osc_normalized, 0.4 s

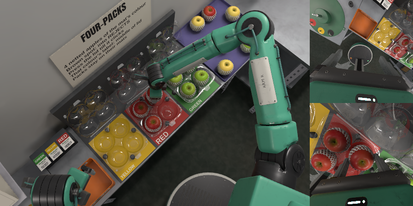R 559 -401 83, 7 0 -100, 39 -92 2, 73. L 576 73 406, 0 0 -100, 0 -100 0, 110. Base. Camera 380 -12 1193, 13 -29 -95, -92 -40 0

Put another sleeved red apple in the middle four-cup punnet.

[-0.002, -0.003, -0.088, 0.000, 0.000, 0.015, -0.27, -0.002, -0.002, 0.001, 0.000, 0.000, 0.000, -1.00, 0.000, 0.000, 0.000]
